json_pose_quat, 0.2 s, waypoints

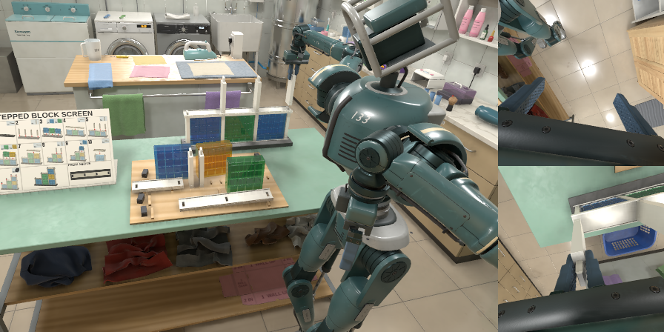R -33 -777 345, 1 -14 -99, 100 3 0, 15. L 238 302 373, 0 -1 -100, 57 82 -1, 110. Base. Camera 588 738 855, -24 -81 -53, -97 24 7
{"right": {"position": [-0.033, -0.777, 0.345], "rotation": [0.050, 0.693, 0.717, -0.049], "gripper": 0.015}, "left": {"position": [0.238, 0.302, 0.373], "rotation": [0.000, 0.297, 0.955, -0.003], "gripper": 0.110}, "base": [0.000, 0.000, 0.000]}

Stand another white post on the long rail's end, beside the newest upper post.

{"right": {"position": [-0.033, -0.777, 0.340], "gripper": 0.000}}
